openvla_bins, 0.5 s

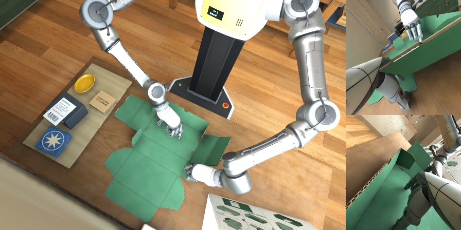R -12 72 1062, -17 59 79, 80 55 -24, 69, tips 9 -10 132, 15 104 136, 6 47 80, -11 43 72. L 91 253 986, -21 41 89, 92 40 4, 20, tips 15 -23 123, 18 -72 123, 7 -47 80, -11 -43 71. Base. Camera 989, 9 -46 -88

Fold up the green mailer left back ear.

128 128 128 128 128 128 133 128 128 128 128 128 128 128 128 128 128 128 128 127 122 120 128 128 128 12 129 124 126 128 128 128 128 128 128 128 128 128 128 128 128
